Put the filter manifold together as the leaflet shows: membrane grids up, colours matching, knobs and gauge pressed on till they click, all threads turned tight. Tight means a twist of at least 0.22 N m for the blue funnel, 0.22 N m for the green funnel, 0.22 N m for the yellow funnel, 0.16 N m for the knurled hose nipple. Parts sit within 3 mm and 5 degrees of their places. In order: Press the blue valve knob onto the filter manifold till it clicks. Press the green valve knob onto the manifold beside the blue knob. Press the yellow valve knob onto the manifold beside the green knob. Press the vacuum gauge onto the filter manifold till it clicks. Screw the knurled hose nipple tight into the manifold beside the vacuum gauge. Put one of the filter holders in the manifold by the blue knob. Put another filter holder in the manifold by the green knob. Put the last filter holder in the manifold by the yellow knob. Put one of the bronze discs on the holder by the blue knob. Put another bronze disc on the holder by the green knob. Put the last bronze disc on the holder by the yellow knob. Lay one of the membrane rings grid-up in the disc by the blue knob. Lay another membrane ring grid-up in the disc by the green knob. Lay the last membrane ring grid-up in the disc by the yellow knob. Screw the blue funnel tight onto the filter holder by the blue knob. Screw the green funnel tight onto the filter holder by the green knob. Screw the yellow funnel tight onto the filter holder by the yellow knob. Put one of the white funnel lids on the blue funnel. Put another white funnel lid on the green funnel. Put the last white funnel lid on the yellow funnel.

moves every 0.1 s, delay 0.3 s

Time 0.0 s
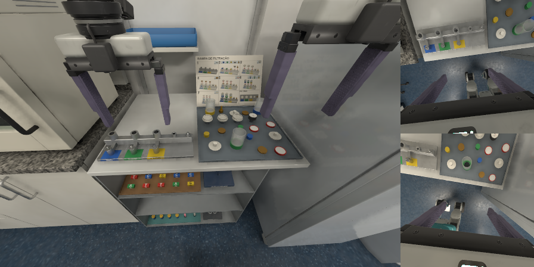C542 R549540309500600500600500505128e606489263 L461550316500600500600500505128e399495274 E497542

hold
R500497500 L500497500
R500490500e500491500 L500490500e500491500
R500482500e500482500 L500482500e500482500
R500478500e500478500 L500478500e500478500
R500478500e500479500 L500478500e500479500
R500482500e501480500 L500482500e500480500
R500490500e501487500 L500490500e499487500
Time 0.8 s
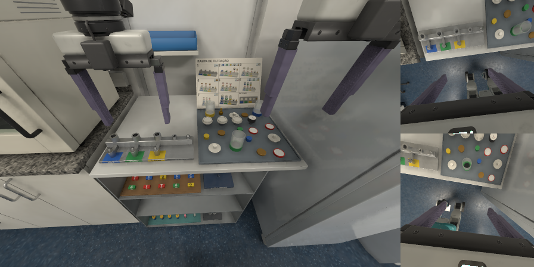C542 R549539309500600500600500505128e606489263 L460550316500600500600500505128e399494274 E497542

hold
L500500500
R500500500
hold
hold
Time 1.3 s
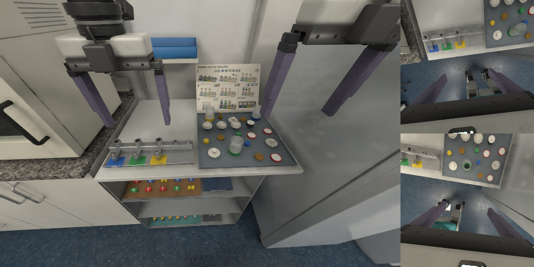C542 R549540309500600500600500505128e606489263 L460551316500600500600500505128e399495274 E497542

R501501493 L495503499
R503503482 L487509497
R504506469 L476516495
R506508458 L466522493
R507509451e523512477 L461525492
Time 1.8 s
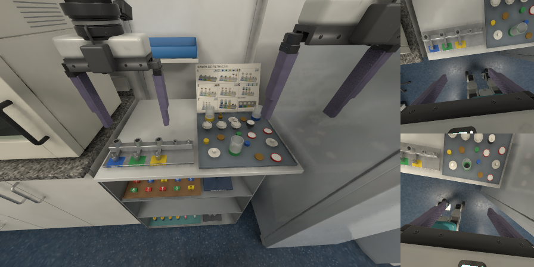C542 R549541306500600500600500505128e608489261 L458552315500600500600500505128e396496273 E497542

R508509448e522515477 L459527491
R508510447e520515477 L458527491
R508510447e519515477 L458527491
R508509448e517516479 L458527492
R508509450 L458527492
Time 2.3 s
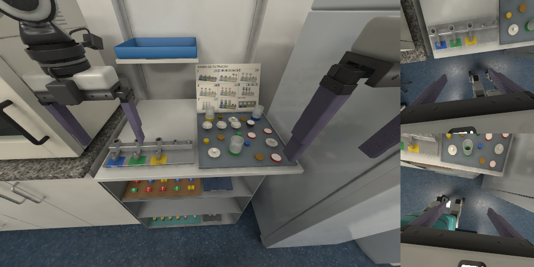C542 R553546280500600501600500505128e619496248 L437566311501600500600499505128e379507263 E497542

R506508459 L460526492
R504505470 L462525492
R503503482 L468521494
L477515495
L488508497
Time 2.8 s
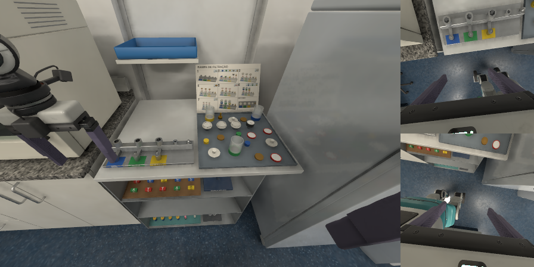C542 R556551258500600502600500504128e626503239 L417579307501600500600499505128e368517252 E497542

L495503499
hold
hold
hold
B500500497
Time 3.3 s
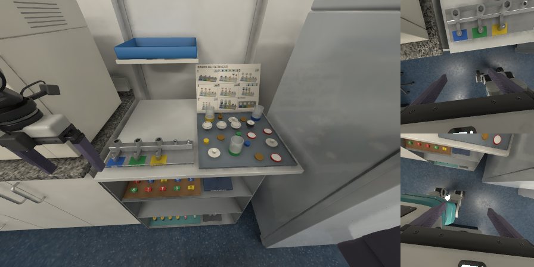C542 R557551255500600500600500505128e627504237 L408585305500600500600500505128e364524245 E497542

B500500490
B500500480
R501500499 L501499501 B500500470
B500500461
L501500500 B500500452
B500500444
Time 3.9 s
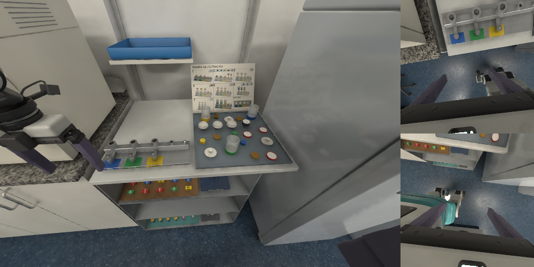C542 R557551255500600500600500505128e627504239 L408585305500600500600500505128e364523243 E497542

L501500500 B500500437
B500500432
B500500427
L500500501 B500500424
Le501496500 B500500421
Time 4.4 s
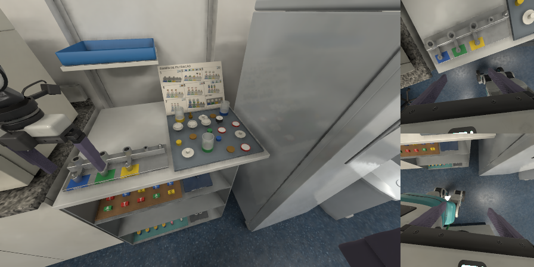C542 R557551254500600500600500505128e626505241 L409585306500600500600500505128e364523242 E497542

B500500420
B500500421
B500500423
B500500425
B500500429
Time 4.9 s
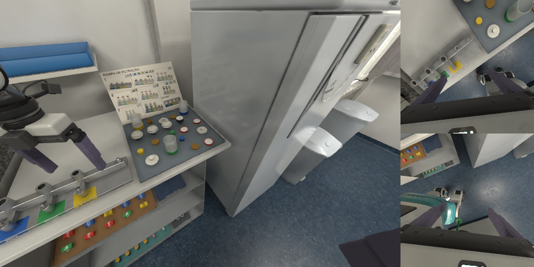C542 R557551254500600500600500505128e626505241 L409584306500600500600500505128e364522241 E497542

B500500434
B500500441
B500500448
L499500499 B500500457
B500500466
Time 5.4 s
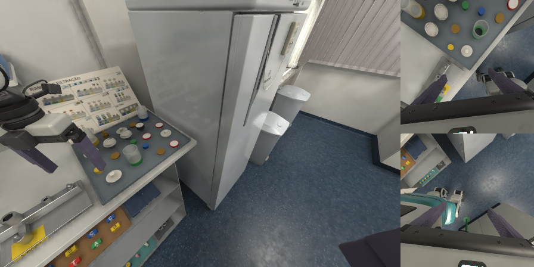C542 R557551254500600500600500505128e626505240 L409585306500600500600500505128e364522242 E497542

B500500475
B500500484
R499500501 L499500499 B501500494
B508500500
B520500501
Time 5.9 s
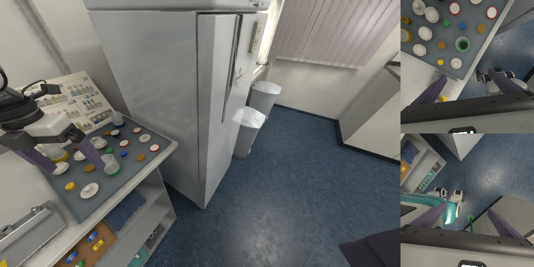C542 R557551254500600500600500505128e627505238 L409585306500600500600500505128e364522244 E497542

R500500502 B533500500
B545500500
B554500500
L500501501 B559500499
B562500499
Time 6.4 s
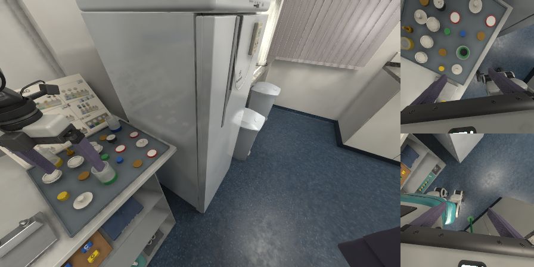C542 R557551255500600500600500505128e627504235 L408584305500600500600500505128e364523242 E497542

B562500500
B558500500
B551500500
B542500500
B532500500
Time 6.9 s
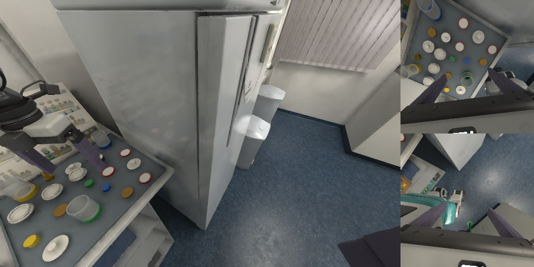C542 R557551255500600500600500505128e627504237 L408585305500600500600500505128e364522244 E497542

B519500500
B506500502
B500500511
B499500527
B500500543
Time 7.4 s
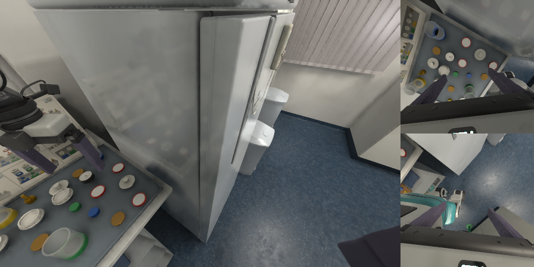C542 R557551255500600500600500505128e627504237 L408585305500600500600500505128e364522244 E497543

L499501501 B500500555
R499500500 L499500499 B501500564
B501500568
B500500568
B500500563
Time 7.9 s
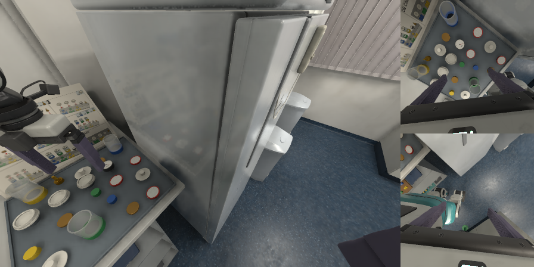C542 R557551255500600500600500505128e627504238 L408585305500600500600500505128e364523244 E497542

B500500554
B500500541
B500500526
R501500500
L501500501
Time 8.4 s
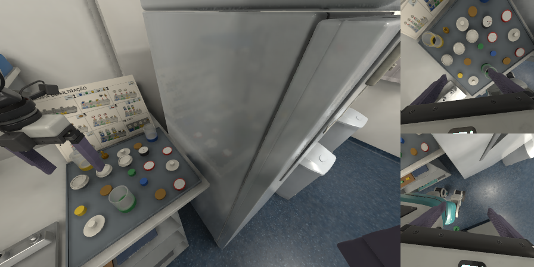C542 R557551255500600500600500505128e627504238 L408585305500600500600500505128e364523244 E497542

hold
hold
hold
E503500
E521499
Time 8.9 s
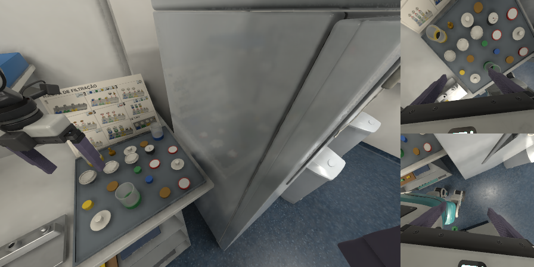C542 R557551255500600500600500505128e627504237 L408585305500600500600500505128e364522244 E497542

E552496
E584494
E605493
E606493
E587494
E554496
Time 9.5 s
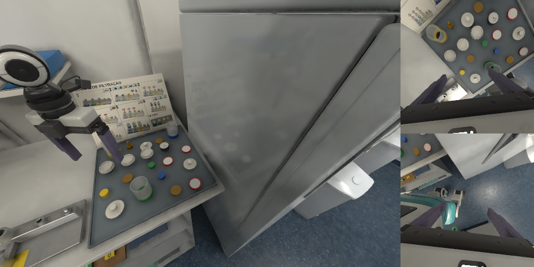C541 R561551240500600500598500481128e625505207 L428585324500600500598500481128e372523275 E510542

hold
hold
hold
hold
hold
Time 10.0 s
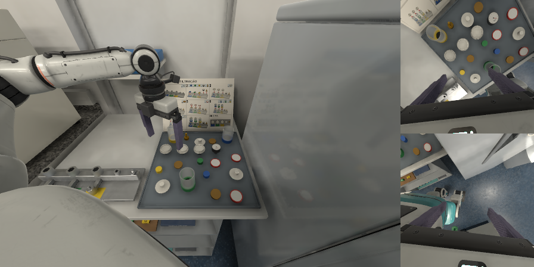C540 R561552216500600500585500448128e609505163 L466586342500600500585500448128e396523316 E531540

hold
L509506497500498500460
L518513495500496500460
L527520492500494500460
L533524490500493500500
L536526490500493500500
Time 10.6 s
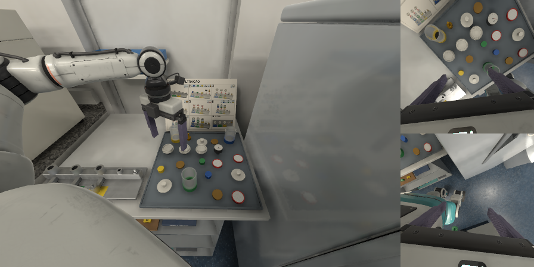C540 R560552216500600500585500447128e608505162 L471588341500600500586500450128e399523319 E531540

L537527490500492499500e533496516
L537527489500492499460
L536527489500492499460
L535527490500491499460
L533526491500491499477
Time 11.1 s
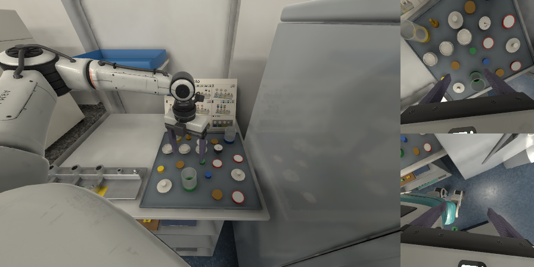C540 R560552216500600500585500447128e608505162 L488601336499600500592501461092e413521326 E531540

L526523493501494499500
L518519495
L508512497500500499500e510503502
L502507499e503499500
Le499501500
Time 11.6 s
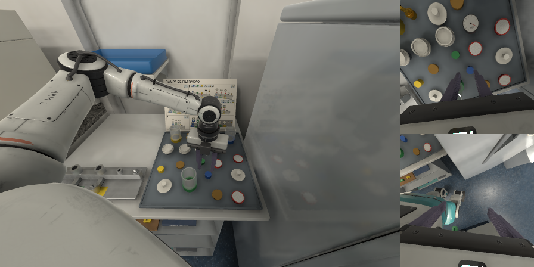C540 R560552216500600500585500447128e608505162 L505615330499600500597501474040e433524332 E531540

hold
hold
L500500500
hold
hold
